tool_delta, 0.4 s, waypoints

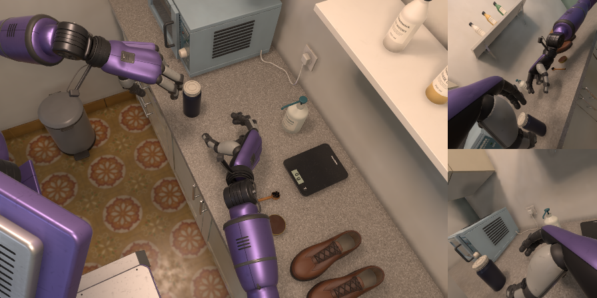R 98 1214 718, -53 47 70, 79 -1 61, 110, tips 26 13 218, 41 149 219, 11 150 219, -17 71 115, -37 68 104. L -139 1081 775, 25 95 21, -97 24 7, 90, tips 26 -24 218, 42 -140 219, 11 -140 219, -17 -71 115, -37 -68 104. Camera 1344, 8 88 46, 100 -8 0

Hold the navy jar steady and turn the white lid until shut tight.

done
